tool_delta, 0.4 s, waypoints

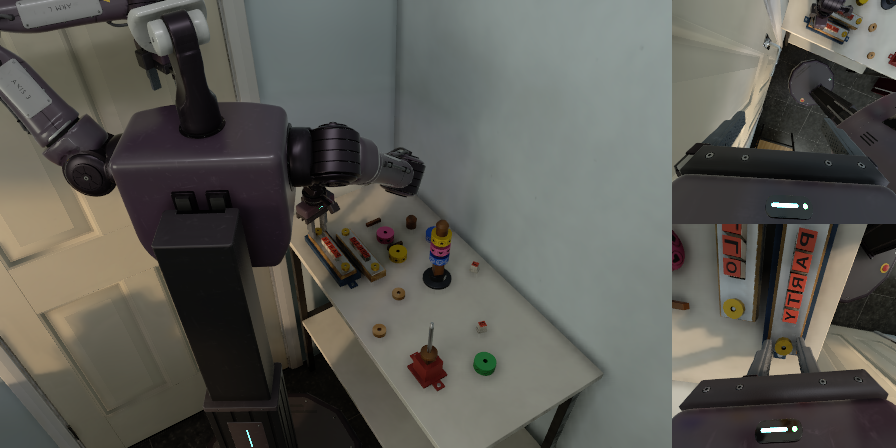R -114 1177 1218, -1 100 0, -71 0 -70, 34. L -399 642 1117, 0 100 0, 70 0 -71, 110. Base. Camera 1227, -4 69 73, 100 5 0

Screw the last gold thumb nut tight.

R500500501499501398500 L500500500 B500500500
